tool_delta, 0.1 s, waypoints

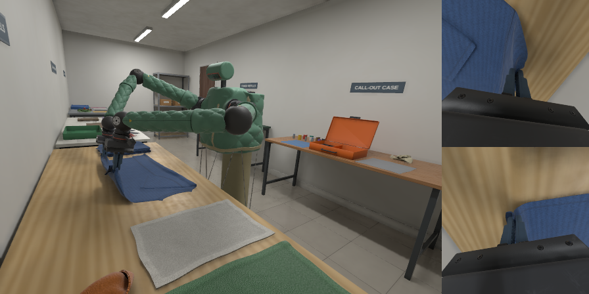R -736 407 1294, -15 98 -13, 74 19 64, 5. L -450 333 876, -15 98 -13, -73 -19 -65, 5. Base. Camera 1264, 1 24 97, 100 -6 0

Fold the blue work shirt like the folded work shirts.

R499508495506500500502 L501470483494499500502 B500500500
